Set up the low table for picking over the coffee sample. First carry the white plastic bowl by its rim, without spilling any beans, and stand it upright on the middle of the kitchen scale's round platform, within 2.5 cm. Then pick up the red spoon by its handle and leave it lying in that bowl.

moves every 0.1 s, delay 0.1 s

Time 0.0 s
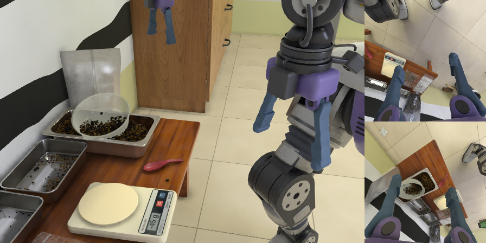C530 R483578510500600500554500416100e556489511 L538574361500600500554500416100e611514326

hold
L500501500
R500499500e501502502 L500504500e500504500
Re502504503 L500508500e500508500
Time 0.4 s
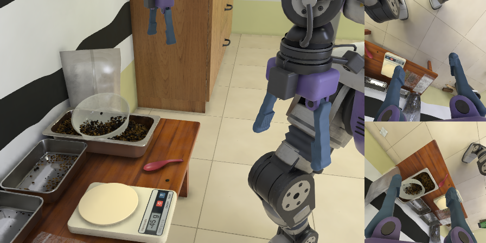C530 R483578510500600500554500416100e556489511 L538574361500600500554500416100e611514326

Re503507504 L500511500e500512500
Re503508505 L500513500e500514500
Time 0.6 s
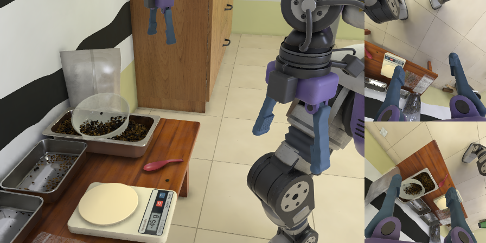C530 R483578510500600500554500416100e556490512 L538576361500600500554500416100e611516326

Re504510506 L500516500e500517500
Re504511506 L500518500e500519500
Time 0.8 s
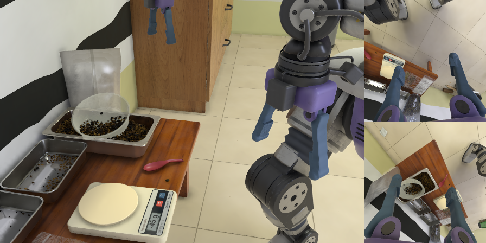C530 R483578510500600500554500416100e557492513 L538579361500600500554500416100e611519326

Re504512506 L500519500e500520500
Re503512506 L500519500e500520500
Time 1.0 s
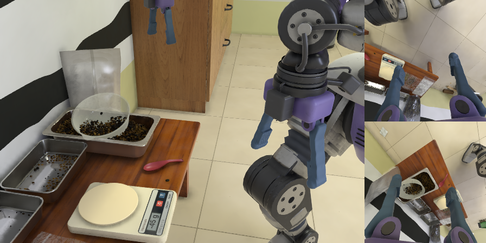C530 R483578510500600500554500416100e558494514 L538583361500600500554500416100e611523326

Re503512506 L500519500e500520500
Re503511505 L500518500e500518500
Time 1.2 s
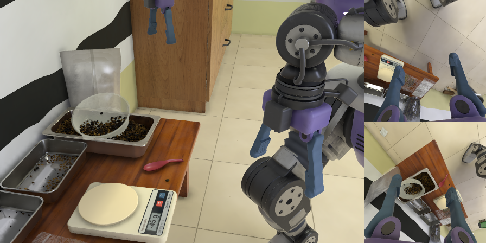C530 R483578510500600500554500416100e559497516 L538588361500600500554500416100e611528326

Re502510504 L500516500e500516500
Re502509503 L500514500e500514500
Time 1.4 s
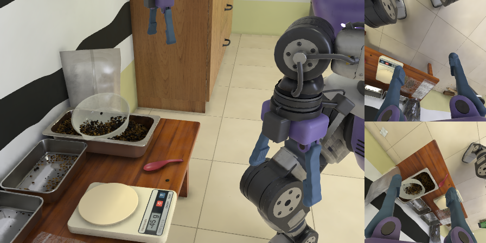C530 R483578510500600500554500416100e560500517 L538592361500600500554500416100e611532326

R500501500e501508503 L500511500e500512500
Re501505502 L500507500e500508500
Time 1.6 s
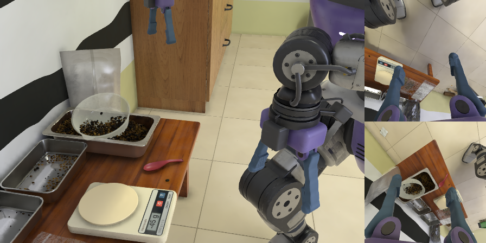C530 R483578510500600500554500416100e560502518 L538595361500600500554500416100e611535326

L500504500e500504500
hold
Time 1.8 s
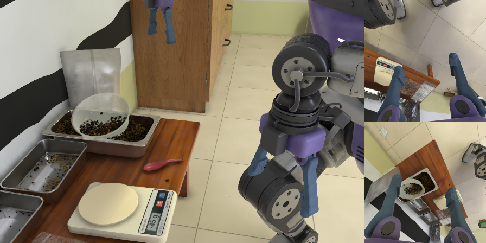C530 R483578510500600500554500416100e560503518 L538596361500600500554500416100e611537326

hold
R500502500500500500460
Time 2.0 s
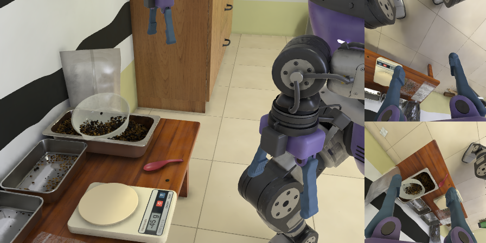C530 R483578510500600500554500416100e560503518 L538597361500600500554500416100e611537326

R498505498501497501460
R496508496502494502460
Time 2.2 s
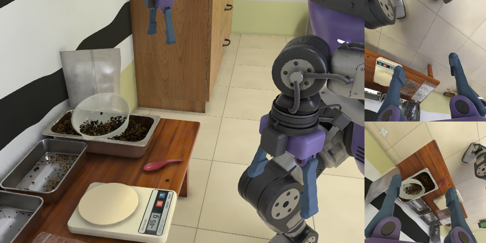C530 R483578510500600500554500416100e560503518 L538597361500600500554500416100e611537326

R493513493503491503460
R491518490503488504460
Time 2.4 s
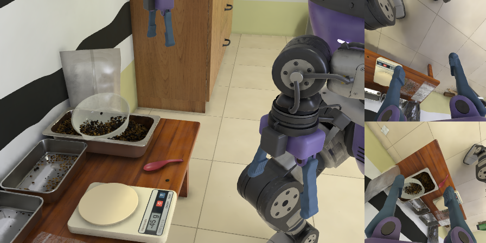C530 R482579509499600501557501418090e560504518 L538597361500600500554500416100e611537326

R490520489504486505474
R489521488504484505500
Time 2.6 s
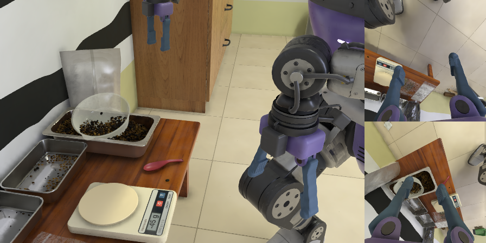C530 R480584507496600504565506424044e558505517 L538597361500600500554500416100e611537326

R489522488504484505500
R488522488505485505500
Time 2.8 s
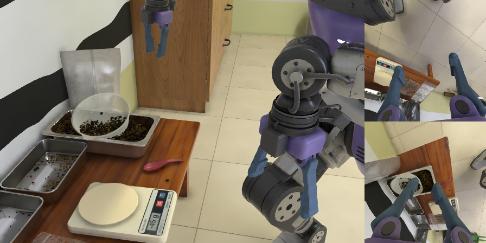C530 R478588504491599506573510433032e556506516 L538597361500600500554500416100e611537326

R489522488505485505500
R489522488504484506500
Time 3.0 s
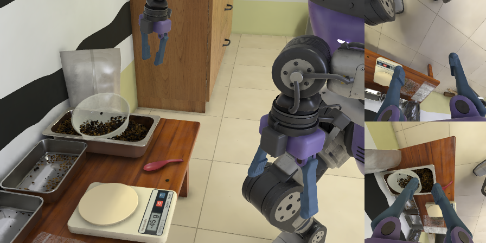C530 R475593502487599509580516442032e554508515 L538597361500600500554500416100e611537326

R489522488504484506500
R489522487504484505500
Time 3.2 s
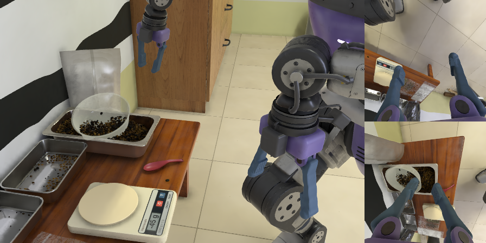C530 R473598499482598510586521453032e552509513 L538597361500600500554500416100e611537326

R489521487505485505500
R489521488505485505500
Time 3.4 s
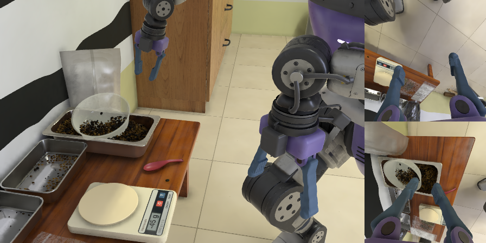C530 R470603496477597511590525464032e550512511 L538597361500600500554500416100e611537326

R488523488504485505500
R488525488504485505500
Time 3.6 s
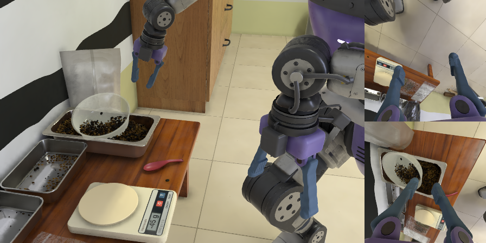C530 R468608493472595512592530476032e548514509 L538597361500600500554500416100e611537326

R487527490504486505500
R487528492503489504500
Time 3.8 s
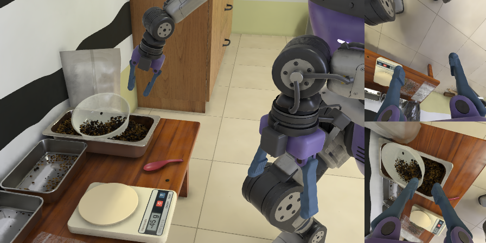C530 R465614491467594511593534488032e546517506 L538597361500600500554500416100e611537326

R489524496501494502500
R493517500500498501500
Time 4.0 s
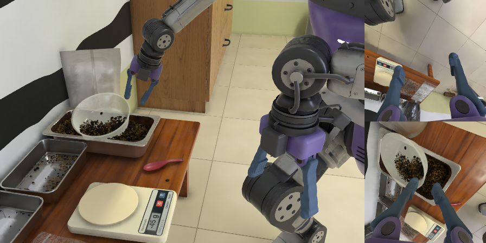C530 R462620489463592510593537497032e543520501 L538597361500600500554500416100e611537326

R496509501
hold
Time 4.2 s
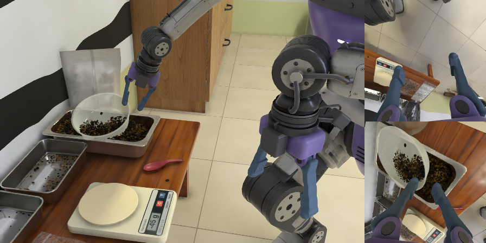C530 R460624489462592510593538499032e540521499 L538597361500600500554500416100e611537326

hold
hold
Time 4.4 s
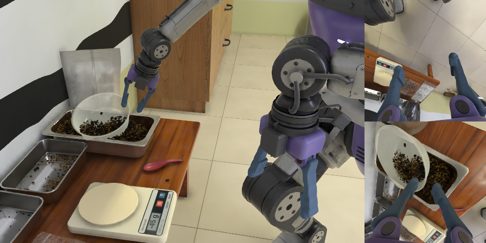C530 R460625489462592510592538499032e540522498 L538597361500600500554500416100e611537326

hold
R498507502
R495514503
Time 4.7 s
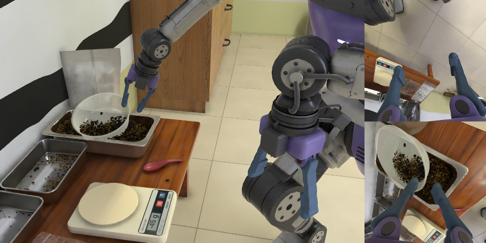C530 R460625489462592510592538499032e540522498 L538597361500600500554500416100e611537326

R493519503
R492520502
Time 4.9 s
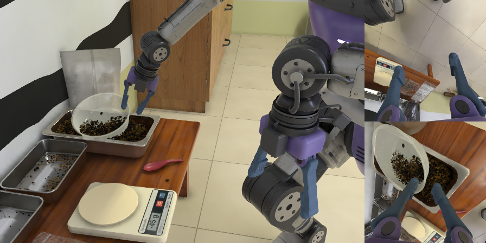C530 R459628490462592510592538499032e538523495 L538597361500600500554500416100e611537326

R492517502
R494513502
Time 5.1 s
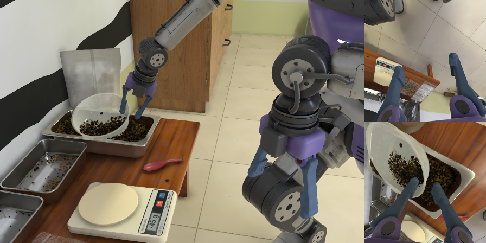C530 R457632490462592509592538499032e534525491 L538597361500600500554500416100e611537326

R497508501
hold
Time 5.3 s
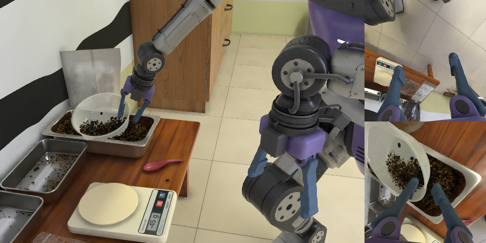C530 R456635491462592509592538499032e531526487 L538597361500600500554500416100e611537326

hold
R500500500500499500468
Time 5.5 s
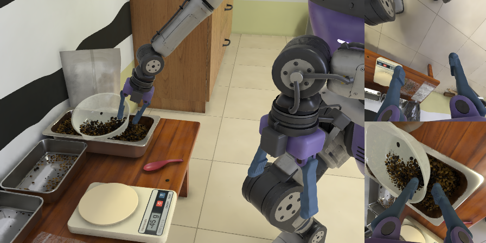C530 R455636491462592510592538499032e530526486 L538597361500600500554500416100e611537326

hold
hold
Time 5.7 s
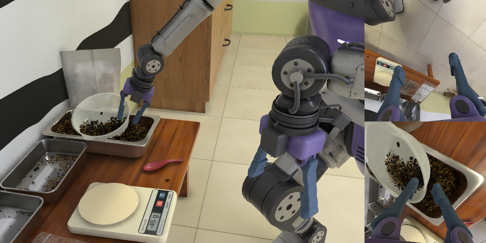C530 R455636491462592509593538499032e530526486 L538597361500600500554500416100e611537326

hold
hold
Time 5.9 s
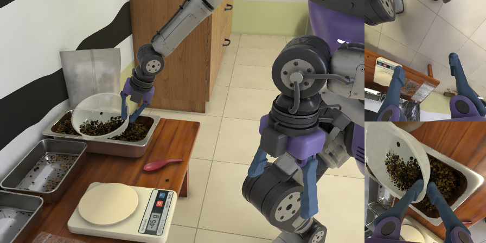C530 R455636491462592509593538500003e530526486 L538597361500600500554500416100e611537326

hold
hold
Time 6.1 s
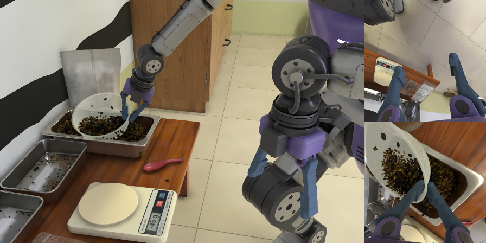C530 R455636491462592509593538500002e530526486 L538597361500600500554500416100e611537326

hold
hold
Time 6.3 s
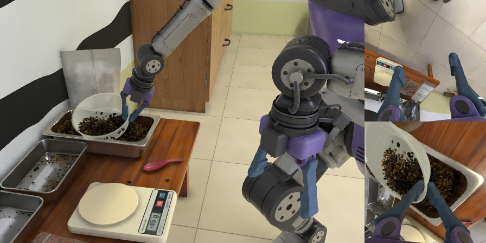C530 R455636491462592509593538500002e530526486 L538597361500600500554500416100e611537326

hold
hold
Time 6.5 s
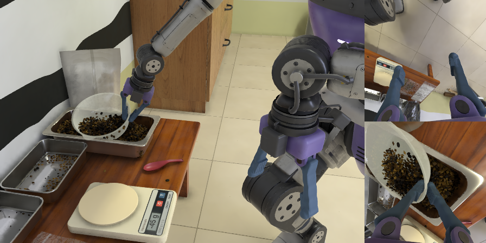C530 R455636491462592509593538500002e530526486 L538597361500600500554500416100e611537326

hold
hold
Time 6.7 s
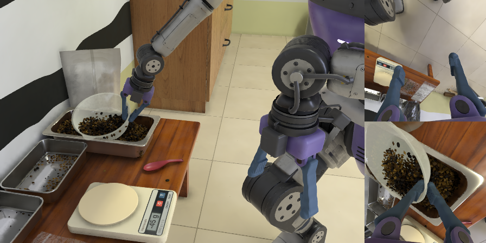C530 R455636491462592509593538500002e530526486 L538597361500600500554500416100e611537326

hold
hold
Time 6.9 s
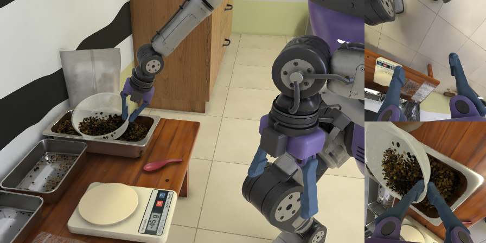C530 R455636491462592509593538500002e530526486 L538597361500600500554500416100e611537326

hold
hold
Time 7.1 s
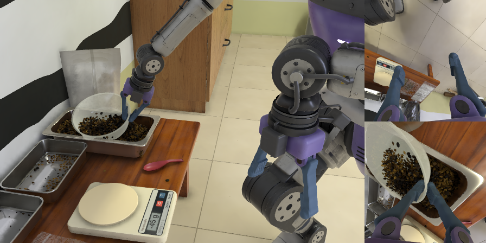C530 R455636491462592509593538500002e530526486 L538597361500600500554500416100e611537326

hold
hold
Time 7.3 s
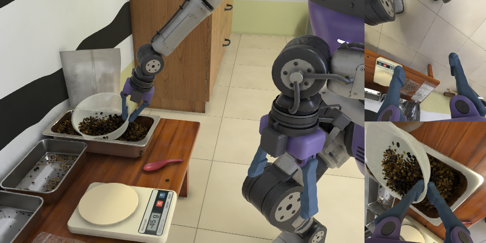C530 R455636491462592509593538500002e530526486 L538597361500600500554500416100e611537326

hold
hold
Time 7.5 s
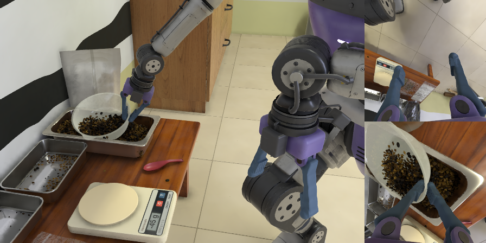C530 R455636491462592509593538500002e530526486 L538597361500600500554500416100e611537326

hold
hold
